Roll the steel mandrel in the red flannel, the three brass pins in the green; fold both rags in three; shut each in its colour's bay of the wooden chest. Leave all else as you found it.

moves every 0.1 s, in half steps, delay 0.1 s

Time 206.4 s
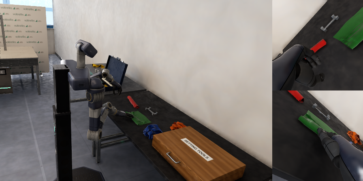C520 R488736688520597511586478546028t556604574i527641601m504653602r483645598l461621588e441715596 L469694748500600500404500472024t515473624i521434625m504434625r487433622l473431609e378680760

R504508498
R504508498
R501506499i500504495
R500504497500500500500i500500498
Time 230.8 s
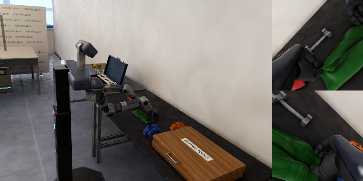C520 R553728693499600500585501553026t515526624i521567625m504567625r487568621l473570609e461693653 L523721733505600503405506468000t516460625i523448626m503453626r487453622l472451609e423682754

R494506495i500496500r500495500
R493506493t500505500i500496500m500496501r500495500l500495500
R494506495t500504500i500496500m500496501r500495500
R494506495t500504500i500495500m500496500r500495500l500496500
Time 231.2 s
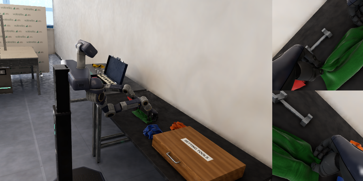C520 R552728692499600500585501553015t515531625i521562625m504561625r487561622l472563609e460693653 L523721733505600503405506468000t516460625i523448626m503453626r487453622l472451609e423682754

R493506493t500505500i500495500m500495500r500495500l500495500
R493506493t500505500i500495500m500496500r500495500
R493506493t500505500i500495500m500496500r500495500l500495500
R493506493t501505500i500495500m500496500r500495500l500495500
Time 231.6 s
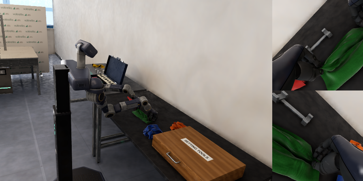C520 R551728692499600500584501554005t514536625i521557626m504556625r487555622l472558609e459694652 L523721733505600503405506468000t516460625i523448626m503453626r487453622l472451609e423682754

Rt501505500i500495500m500496500r500495500l500495500
R496508496t500506500i500494500m500495500r500495500l500495500
Rt500507500i500493499m500495500r500495500l500495500
Rt500508499i500493498m500494500
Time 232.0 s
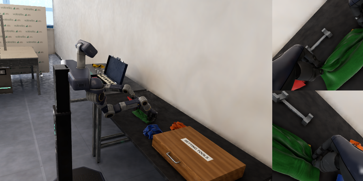C520 R551728692499600500585501553000t515539626i522553626m504554626r487549622l472552609e459694652 L523721733505600503405506468000t516460625i523448626m503453626r487453622l472451609e423682754

Rt501509497i499494498m500497499l501497500
R497508495t501517493i498490496m500495497
Rt502525490i498487495m501494496
Ri498486494
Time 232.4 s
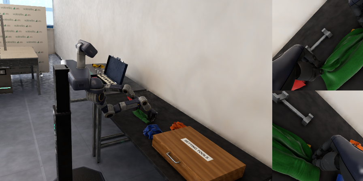C520 R551728692499600500584501554000t515543625i521551626m504552626r487547622l473549609e459694652 L523721733505600503405506468000t516460625i523448626m503453626r487453622l472451609e423682754

hold
Rm500493497
hold
hold
R497496495i500487495
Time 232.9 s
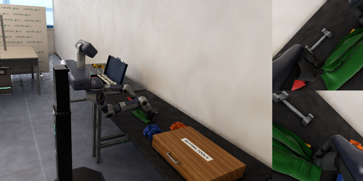C520 R550728692499600500584501554000t513544624i519551626m504552626r487547622l473549609e459694652 L523721733505600503405506468000t516460625i523448626m503453626r487453622l472451609e423682754

R495494490499498501500
R495490493501496499500
R495484493503492497500
R494482495502490494500
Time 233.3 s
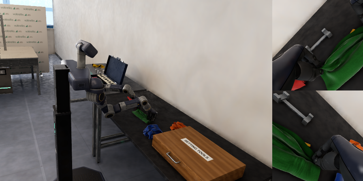C520 R550726691499600500583501555000t512545624i520550625m504553626r487547622l473549609e458695652 L523721733505600503405506468000t516460625i523448626m503453626r487453622l472451609e423682754

R494480498502492494500
R496480499504492496500 L499498499
R499484499504492496500
R499490499
